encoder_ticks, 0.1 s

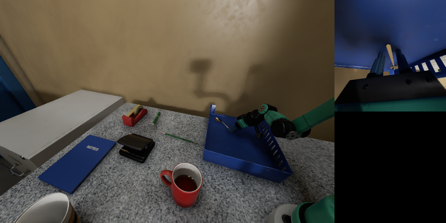R joints 34 39 156 18 66 -38, 341 -173 761, 49 0 -87, 0 100 0, 24. Camera 81 302 1147, 76 -36 -55, -42 -91 0
2438,2489,3823,2248,2801,1615,24

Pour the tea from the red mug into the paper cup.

2435,2407,3788,2249,2802,1613,24
